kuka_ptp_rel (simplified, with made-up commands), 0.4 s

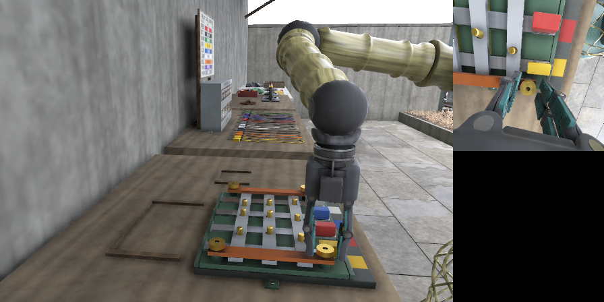R joints 100 11 74 97 99 75 -161, 668 175 73, -1 0 -100, -91 42 1, 38. Torso joints 647. Base. Camera 907 664 373, -13 -96 -26, -99 13 1

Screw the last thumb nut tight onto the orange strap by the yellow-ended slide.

PTP_REL {A1 1.51, A2 -0.54, A3 -1.72, A4 -0.17, A5 1.53, A6 -1.27, A7 30.84}
GRIP(0.1)
